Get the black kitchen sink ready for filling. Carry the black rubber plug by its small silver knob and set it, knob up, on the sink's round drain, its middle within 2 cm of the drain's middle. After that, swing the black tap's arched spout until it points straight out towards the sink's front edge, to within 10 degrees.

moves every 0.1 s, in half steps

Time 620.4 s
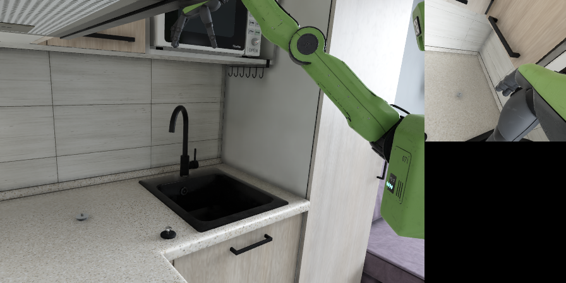C513 R481478473500600500401500516096t515488623i521606624m504606625r487607622e558477457

Rt500501500i500499500m500499500r500499500
R496512498500500498500t500509501i500491501m500491500r500491500
R490530496500500492500t500511501i500487501m500488500r500488500
R480556493500498486500t500515501i500486501m500488500r500488500
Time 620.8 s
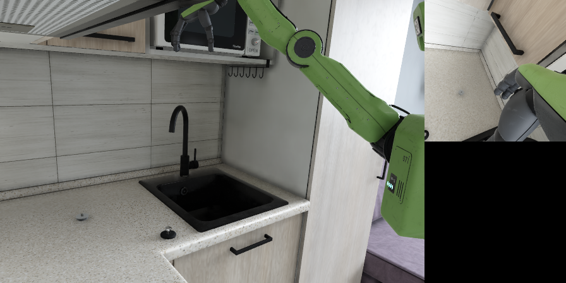C513 R481480473502600500401502516087t515496624i521597625m504599625r488599622e556479457

R474580489499498482500t500513500i500488500m500488500r500488500
R469602485499498480500t500512500i500489500m500488500r500488500
R465618483499498482500t500506500i500496500m500489500r500489500
R467626483501498484500t500505500i500495500m500495500r500495500
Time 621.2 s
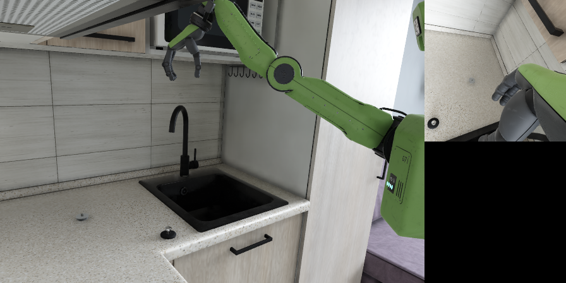C513 R475500470515599500402515514058t515510624i521583626m504584625r488584622e545496457

R471624483500496486500t500501500i500499500m500501500r500497500
R477624481500496490500t500509500i500494500m500499500
R479624479500498494500t500502500i500499500m500498500
R481626479500498498500t500507500i500495500m500496500
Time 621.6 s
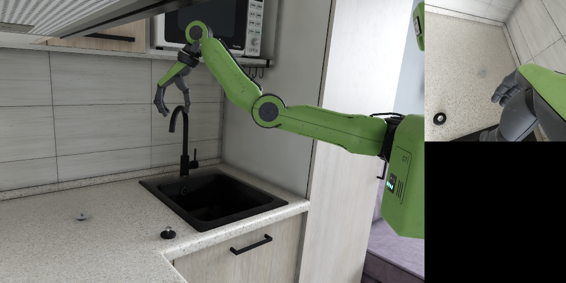C513 R470526467522598501403522513050t515516624i521579626m504582625r488581622e536521456

R485626480t500498500i500501500m500499500
R491626480500498502500
R495626478500498506500
R497626478500498510500t500498500
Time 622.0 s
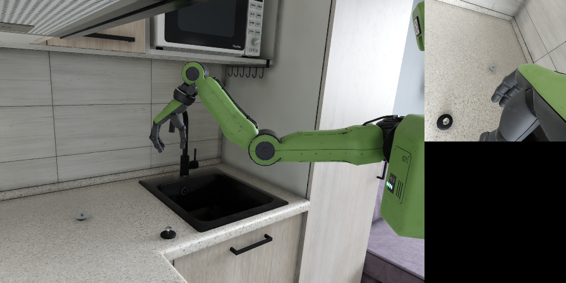C513 R468555462519598501402519511051t515514624i521580626m504581625r488581622e536547454

R499626480500498512500
R503628480498500512500
R507626480498500514500
R509618480499500516500
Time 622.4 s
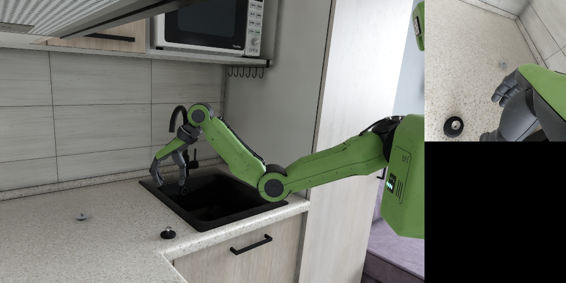C513 R468581458510600501401509511052t515514624i521580626m504581625r488581622e543572450

R509604482499502516500
R508580488498502514500
R506558492498502510500
R504534494500500506500
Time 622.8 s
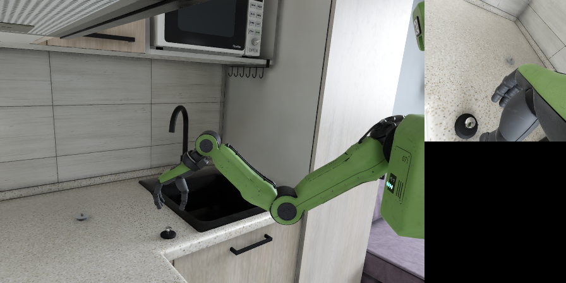C513 R469597456501600500401501512052t515514624i521580626m504581625r488581622e553588447

hold
hold
R500500500
Rt500501500i500499500m500499500r500499500
R500506496t500505500i500495500m500495500r500495500
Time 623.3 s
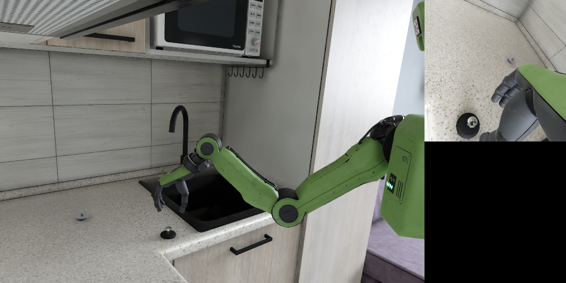C513 R469598455500600500401500511051t515514624i521580626m504580625r488580622e554589447

R498516490500496500500
R495534484t500505500i500494500m500495500r500495500
R495548484500494500500t500504500i500494500m500495500r500495500
R498554488t500504500i500494500m500495500r500495500
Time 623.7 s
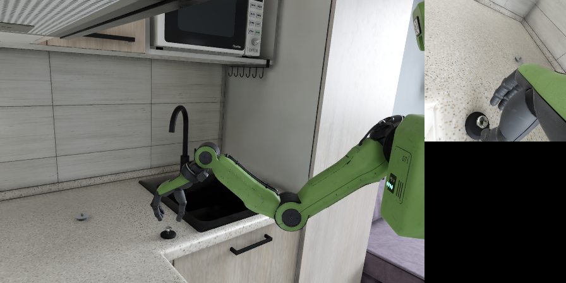C513 R469604453500600500400500509039t515519624i521573626m504574625r488575622e556591445

R500550492t500504500i500494500m500495500r500495500
R500536496t500504500i500494500m500495500r500495500
R500524498t500504500i500494500m500495500r500495500
R500510500t500505500i500494500m500495500r500495500
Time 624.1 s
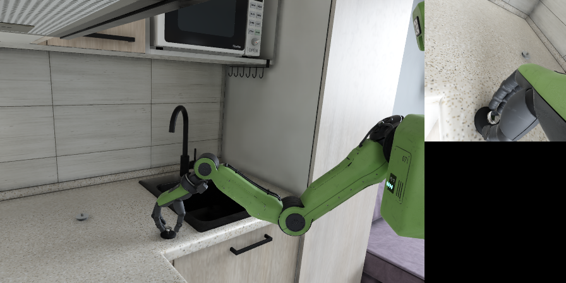C513 R469612452500600500400500508026t515524625i521565626m504567625r488567622e558594444

R500504500t500505500i500494500m500495500r500495500
Rt500505500i500493500m500495500r500495500
Rt500505500i500493500m500495500r500495500
Rt500505500i500493500m500495500r500495500
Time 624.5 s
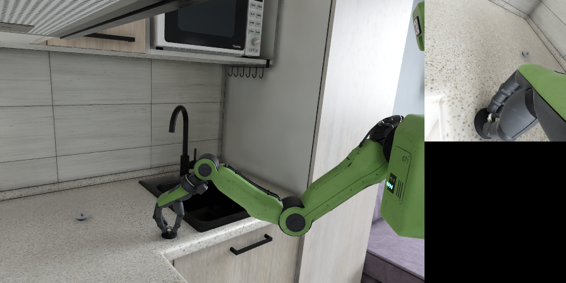C513 R469612452500600500400500508016t515529625i521559627m504561626r488561622e558594444

Rt500500499i500499499m500495500r500495500
Rm500494500r500495500
Rt500508498i500493498m500499499r500492500
Rt501516496i499490497m500499498
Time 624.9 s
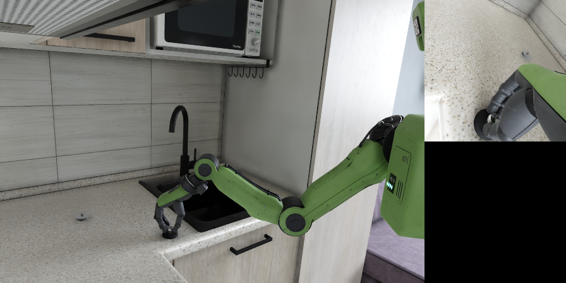C513 R469612452500600500400500508015t515528624i521557626m504558626r488555622e558594444

Rt501518496i499489497
Rt501515496m500497498
Rm500496498
Rt502514496m500495498
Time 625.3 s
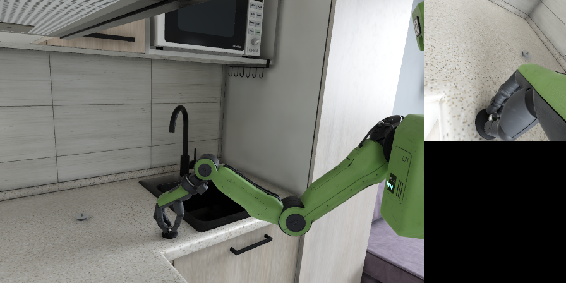C513 R469612452500600500400500508012t514531624i521556626m504560625r488551622e559594444

hold
Ri499490496
R500492500t503515496i499489496
R500478500
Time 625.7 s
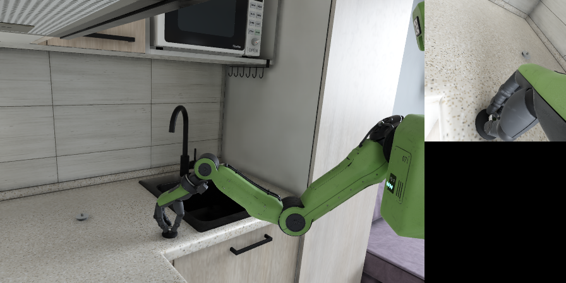C513 R469611452500600500400500508011t515531624i521556626m503559625r488551622e558594444

R498456500t503516495
R500436500t502516495
R500434500
R500450500i499488495m501495498
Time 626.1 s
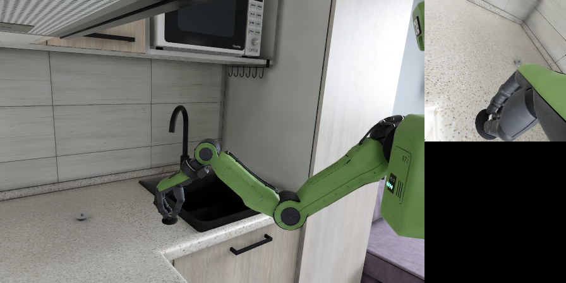C513 R469601452500600500400500508011t515531624i521556626m503559625r488551622e555590445

R500472498t502516495i499487495
hold
Rt502517495
R500500500
Rt502518495i499487495
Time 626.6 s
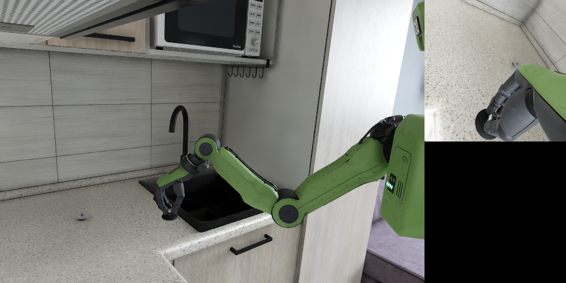C513 R468597452500600500400500508011t515531624i521556626m504560625r488551622e553588445

R504498512500504500500
R509496528500510500500
R518494553500518500500
R525492575500526500500
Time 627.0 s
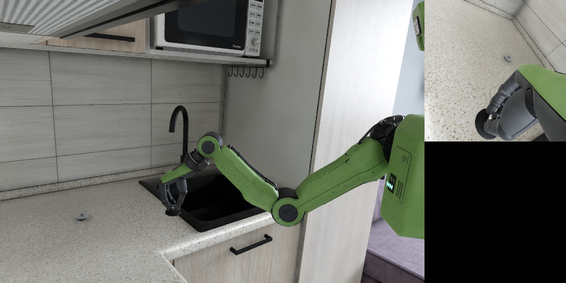C513 R470597457500600500401500514011t515532625i522556626m504560625r488551622e554589448

R531492597500534500500
R538494609500540500500
R542500617500542500500
R544508619500544500500
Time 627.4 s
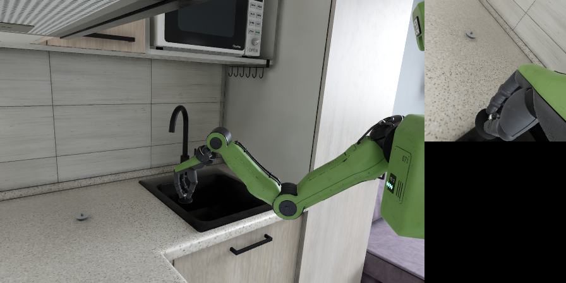C513 R479596482500600500410500544011t515532625i522556626m504560625r488551622e559590461

R546514619500544500500
R546520617500546500500
R548532614500544498500
R546540611502542500500
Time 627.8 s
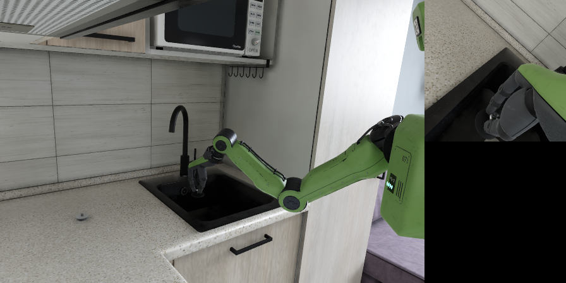C513 R488601505500600500429500570011t515532625i522556626m504560625r488551622e567591475

R545552605502540500500
R543564599500538500500
R541580589500532500500
R537590577502524500500
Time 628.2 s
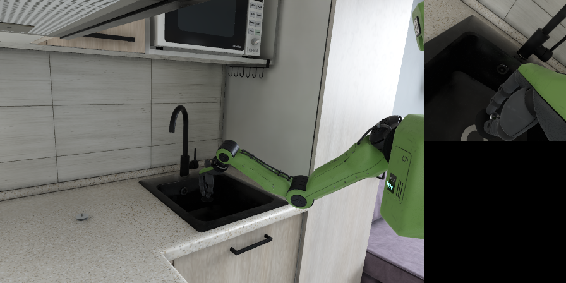C513 R496616524500600500448500586011t515532625i522556626m504560625r488551622e576592485

R532602563502516500500
R524610549
R517606531
R511590518500496500500
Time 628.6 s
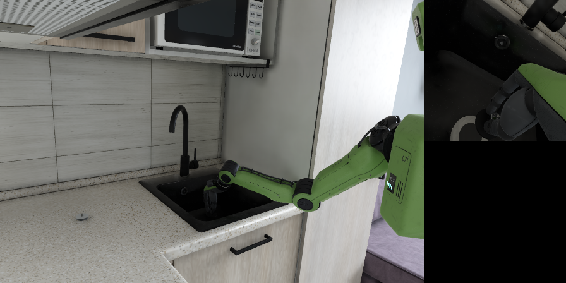C513 R501635533500600500453500588011t515532625i522555626m504560625r488551622e582595486

R504566506500494500500
R502544502500494500500
R502524500
Ri498486494
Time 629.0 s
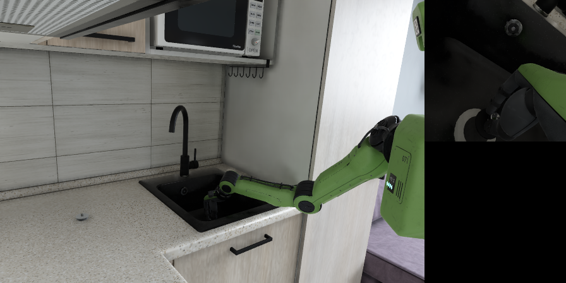C513 R501646534501600500450501587011t515532625i522555626m504560625r488551622e583596485

hold
hold
R500500500
R500508498500498500500
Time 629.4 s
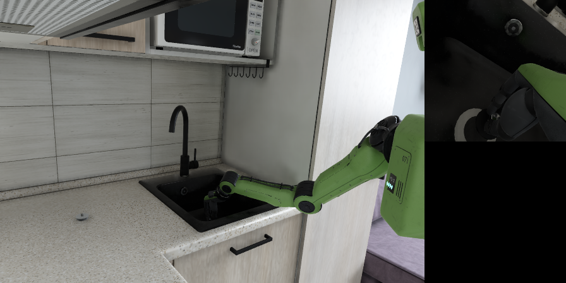C513 R501646534500600500450500586011t515531625i520555626m504560625r488551622e583596485

R500516498500496500500
R502526496500496500500
R502532496500494502500
R502530496
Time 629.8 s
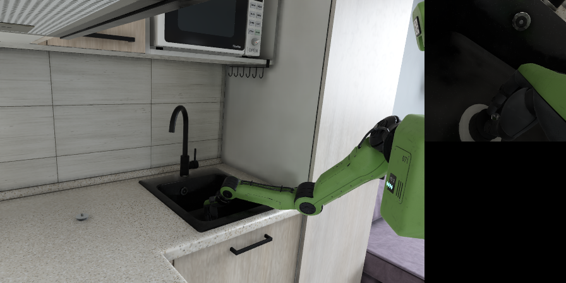C513 R501651534500600500447500585011t515531625i520555626m504560625r488551622e583597484

R500522496500496500500
R498514498
R498508500500498500500
hold
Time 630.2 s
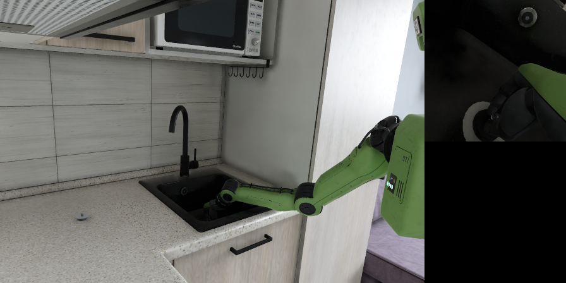C513 R501654533500600500445500584011t515531625i520555626m504559625r488551622e583597483

R502502500
hold
hold
Rt503513496i500490496m500496499
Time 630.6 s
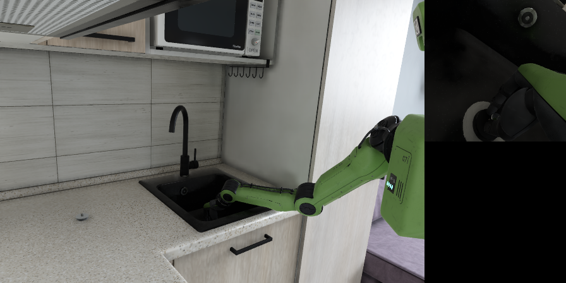C513 R501654533500600500445500584011t515531625i520555626m504559625r488551622e583598483

Rt501505499i500496499m500499500
Rt500499500i500501500m500501500r500501500
Rt500498500i499502500m500502500r500503500
R500504500t500497500i499503500m500504500r500504500
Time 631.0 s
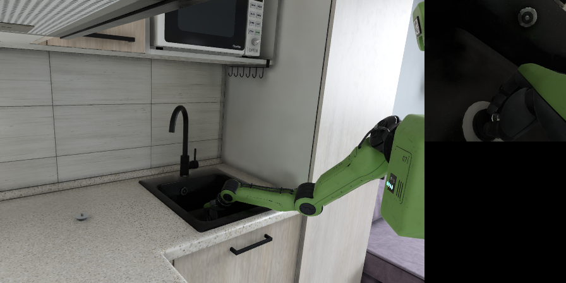C513 R501654533500600500445500584015t515529625i521557626m504561625r488553622e583598483

Rt500496500i500504500m500504500r500505500
Rt500494500i500512500m500508500r500512500
Rt500497500m500505500
Ri500507500r500509500
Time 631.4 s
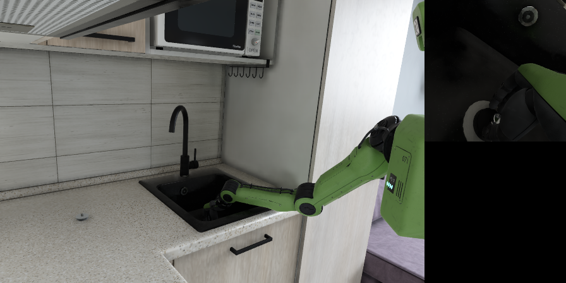C513 R501655533500600500445500584029t515524625i520568626m504568625r488564622e583598483

Rr500506500
Rr500504500
hold
hold
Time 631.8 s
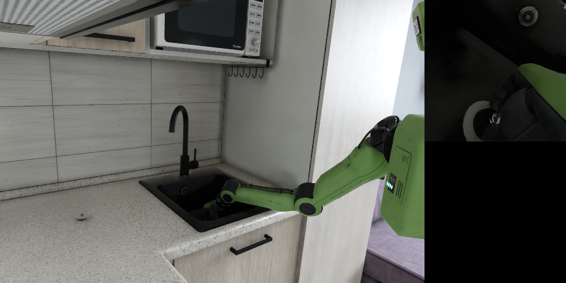C513 R501655533500600500445500584029t515524625i520569626m504568625r488569622e583598483

hold
R500484500500502500500t500495500i501506500m500506500r500506500
R500466500500504500500t500486500i501514500m500515500r500515500
R500442500500508500500t500485500i500516500m500516500r500516500
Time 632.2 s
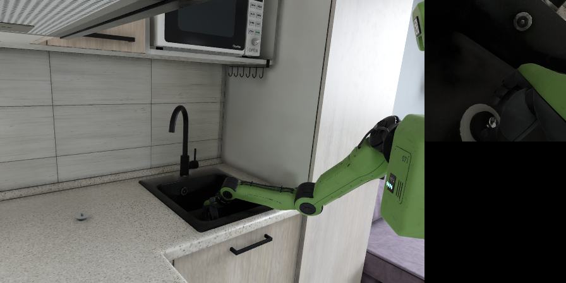C513 R501651533500600500447500585040t515519625i521575626m504575626r488575622e583597484

R502424500500512500500t500489499i500511499
R504398498500516500500
R506380496498520500500
R504370490498516500500
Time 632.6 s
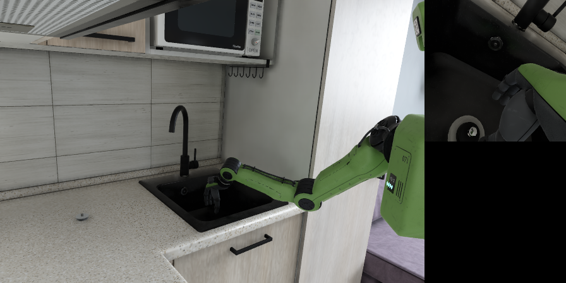C513 R502632533499600500456500590062t515509624i521586625m504585625r488586622e583595487

R501368482500508498500
R495372470504492496500
R485378456506474494500
R474390447512458490500
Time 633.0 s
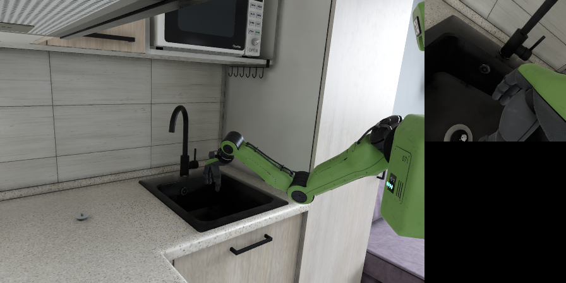C513 R501603526502600503449498586062t515508624i521586625m504585625r488586622e578590489

R466402447516446487500
R460414451520442487500
R459422457522442489500
R457428465526442489500
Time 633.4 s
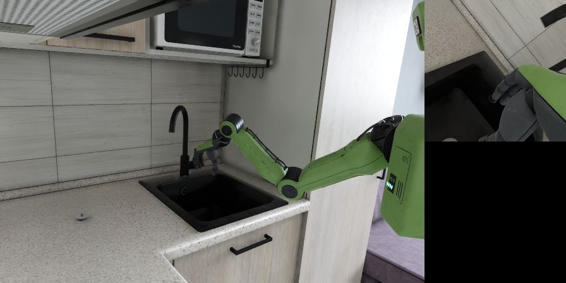C513 R493585517506598520419493558062t515508624i521586625m504585625r488586622e568585485

R453432472528444491500
R449434478532444491500
R445432486534446491500
R442430494536448493500
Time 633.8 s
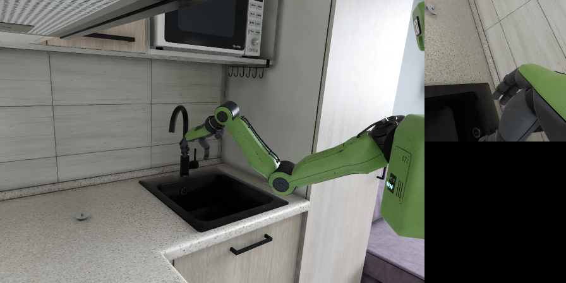C513 R482571515500590543403491520062t515508624i521586625m504585625r488586622e559579481

R436428502540452495500
R429424516542454495500
R425422535542460495500
R428430560536470495500
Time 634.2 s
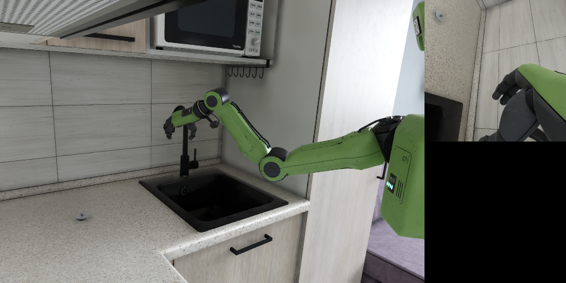C513 R469556519489577563401493490062t515508624i521586625m504585625r488586622e550566478

R439446582528482495500
R459464591516494497500
R477482587506502500500
R490494566
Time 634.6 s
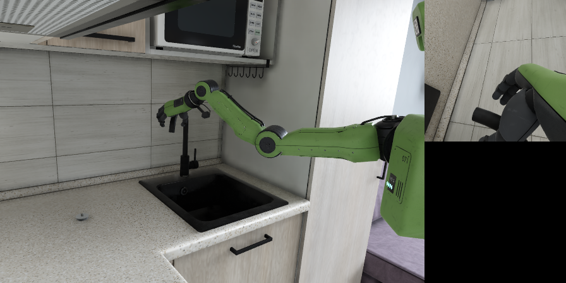C513 R459548539487569571401498483062t515508624i521586625m504585625r488586622e546549482

R497498544500504500500
R499500522
hold
hold
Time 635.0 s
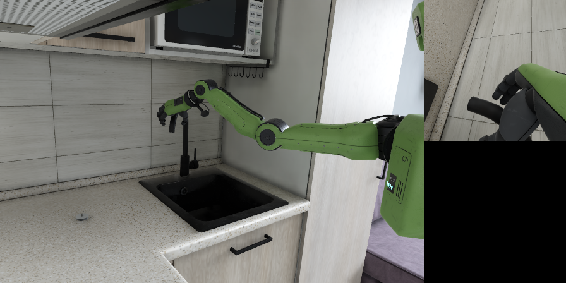C513 R459548543487569571401498484062t515508624i521586625m504585625r488586622e547543484

hold
R514500500502502500500
R528500499504504500500
R544502499506504500500
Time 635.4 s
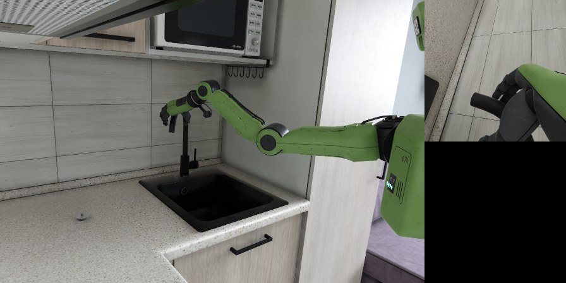C513 R463548542489568573401499486062t515508624i521586625m504585625r488586622e548547484

R556502498510506500500
R566502498514506500500
R574502502516506499500
R576502507518506499500i500498501
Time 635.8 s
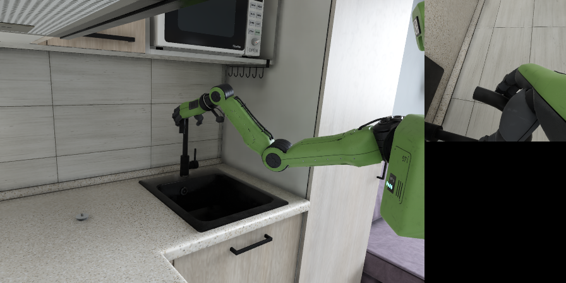C513 R474548542491561579401499489063t515508624i521587625m504585625r488586622e554561488

R576502513518506499500
R573502520518508501500i500498501
R569502526520508503500i500499500
R557502526518506501500
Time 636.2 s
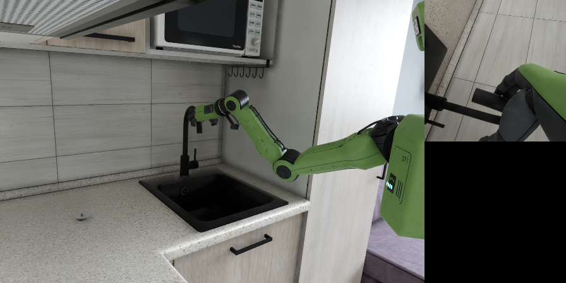C513 R491548547494548588400499494062t515508624i521585626m504585625r488588622e566572494

R543500525514506502500r500498500
R527500517508504502500
R516498509506502502500i500501500r499497499
R508498504
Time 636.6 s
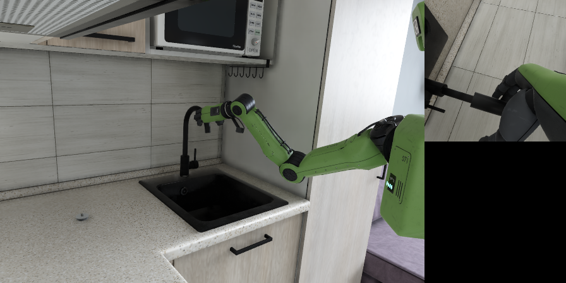C513 R496548550496542590400499496062t515508624i521585626m504585625r488587621e573574498

hold
Rr499497500
hold
R502498496t500496501i500504500m500504500r500501501
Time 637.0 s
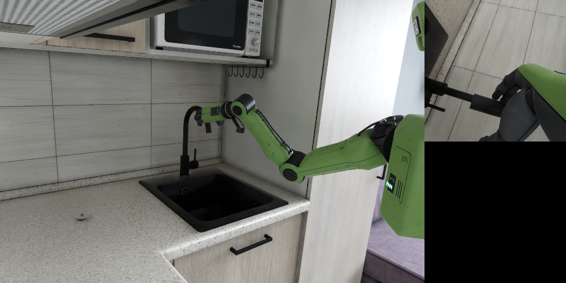C513 R496548550496542590400499496062t515508624i521586626m504585625r487586621e573574499

R499498484498498500500t500488501i500512500m500513500r500511500
R497498464498496500500t501481499i500516499m500520500r500522500
R494500438496492502500i500513499
R491502418494488502500i500508499r500510499
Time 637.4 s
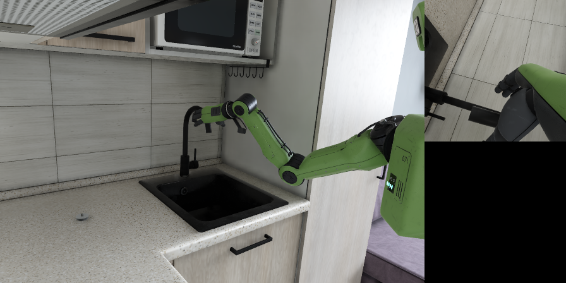C513 R495548541492544589400498492096t515489624i521603625m504605626r487607622e572576496

R493500412494488500500t500497499i500504499r500501500
R499498418494488500500
R502498438494492500500
R501500458496494500500
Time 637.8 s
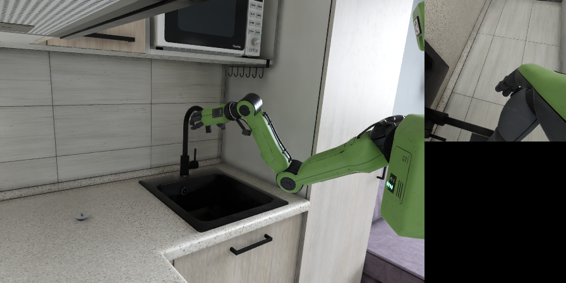C513 R494548526485548586401497484096t515488623i521605625m504606625r487607622e568580490

R499500480
R500500494
hold
hold
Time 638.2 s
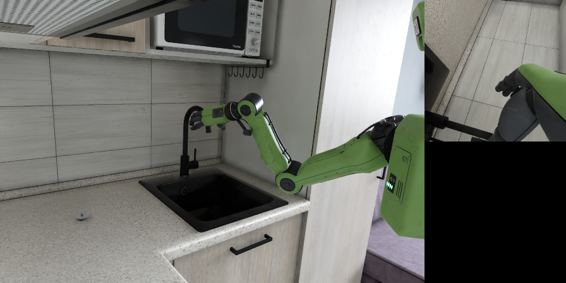C513 R494548524484548586401497483096t515488623i521605625m504606625r487607622e568580489

hold
hold
R500500498
hold
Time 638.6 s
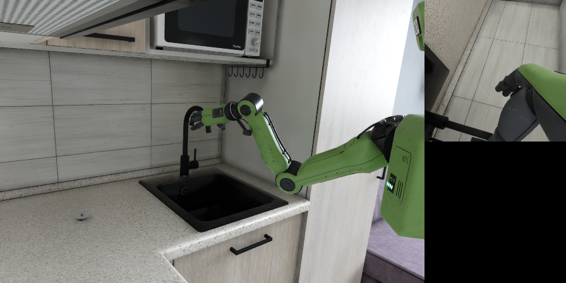C513 R494548524484548586401497483096t515488623i521605625m504606625r487607622e568580489

hold
hold
hold
hold
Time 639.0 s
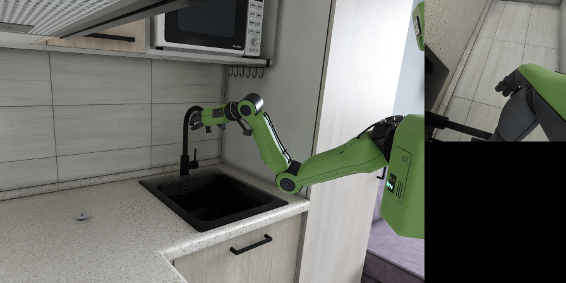C513 R494548524484548586401497483096t515488623i521605625m504606625r487607622e568581489

hold
hold
hold
hold
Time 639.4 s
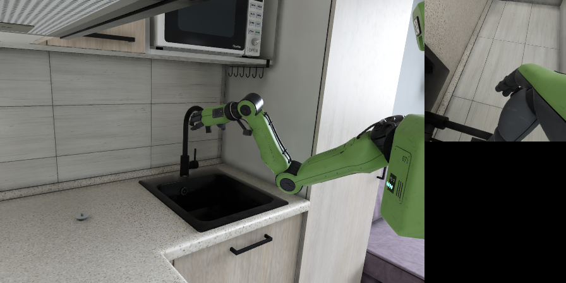C513 R494548524484548586401497483096t515488623i521605625m504606625r487607622e568581489

done
